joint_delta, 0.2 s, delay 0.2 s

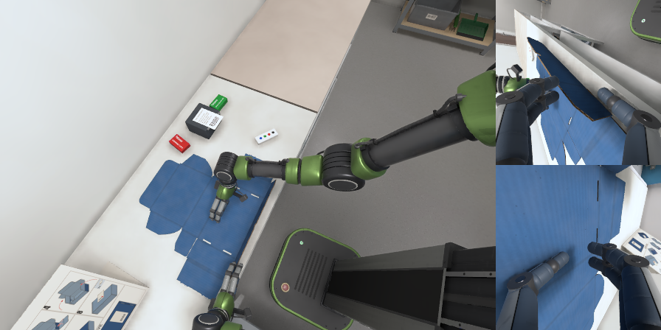R joints -14 18 58 10 -73 -80, 539 17 32, 0 76 -65, -2 65 76, 26, tips 0 -22 145, 12 21 147, -12 21 147. L joints 16 -10 93 14 -90 -95, 386 166 57, 10 -81 -58, -19 56 -81, 53, tips 0 36 145, 12 -34 147, -12 -34 147. Torso joints 805. Base. Camera 323 132 903, 21 -37 -91, -90 -43 -4

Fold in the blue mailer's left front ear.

R500503475505513496531t500469503i500500500m500500500 L493517488502503466500t500501500i500500500m500500500 T499 B500500500
